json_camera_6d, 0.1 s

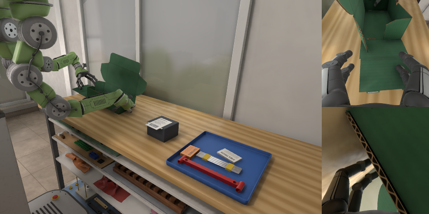R -202 -16 1329, 10 13 99, -63 -76 17, 11, tips 18 -15 143, 18 12 141, -18 24 145, -18 1 145. L -530 -163 1500, 55 82 -13, -58 27 -77, 108, tips 19 62 147, 18 -62 147, -18 -62 147, -18 62 147. Base. Camera 508, 3 -93 -36
{"right": {"position": [-0.202, -0.016, 1.329], "rotation": [-0.770, 0.638, -0.004, -0.629, -0.759, 0.169], "gripper": 0.011, "thumb": [0.018, -0.015, 0.143], "index": [0.018, 0.012, 0.141], "middle": [-0.018, 0.024, 0.145], "ring": [-0.018, 0.001, 0.145]}, "left": {"position": [-0.530, -0.163, 1.500], "rotation": [0.596, -0.499, -0.630, -0.585, 0.268, -0.766], "gripper": 0.108, "thumb": [0.019, 0.062, 0.147], "index": [0.018, -0.062, 0.147], "middle": [-0.018, -0.062, 0.147], "ring": [-0.018, 0.062, 0.147]}, "base": [0.000, 0.000, 0.000]}

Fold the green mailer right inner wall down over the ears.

{"right": {"position": [-0.205, -0.013, 1.329], "rotation": [-0.754, 0.657, 0.005, -0.645, -0.741, 0.187], "gripper": 0.007, "thumb": [0.018, -0.012, 0.142], "index": [0.018, 0.011, 0.141], "middle": [-0.018, 0.001, 0.137], "ring": [-0.018, 0.023, 0.130]}, "left": {"position": [-0.534, -0.159, 1.507], "rotation": [0.604, -0.484, -0.633, -0.585, 0.270, -0.765], "gripper": 0.100, "thumb": [0.019, 0.055, 0.147], "index": [0.018, -0.057, 0.147], "middle": [-0.018, -0.057, 0.147], "ring": [-0.018, 0.056, 0.147]}, "base": [0.000, 0.000, 0.000]}
